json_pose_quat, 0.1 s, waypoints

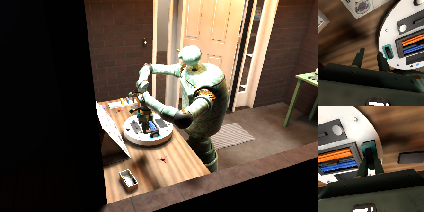R 443 -84 125, 1 0 -100, 25 -97 0, 18. L 443 250 178, -1 0 -100, -39 -92 0, 38. Base. Camera 537 1465 1022, -12 -87 -49, -99 12 3
{"right": {"position": [0.443, -0.084, 0.125], "rotation": [0.000, -0.992, -0.128, -0.004], "gripper": 0.018}, "left": {"position": [0.443, 0.250, 0.178], "rotation": [0.001, -0.980, 0.197, 0.003], "gripper": 0.038}, "base": [0.000, 0.000, 0.000]}

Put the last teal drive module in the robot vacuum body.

{"right": {"position": [0.444, -0.087, 0.116], "gripper": 0.000}, "left": {"position": [0.444, 0.250, 0.178], "rotation": [-0.001, -0.982, 0.190, 0.000]}}
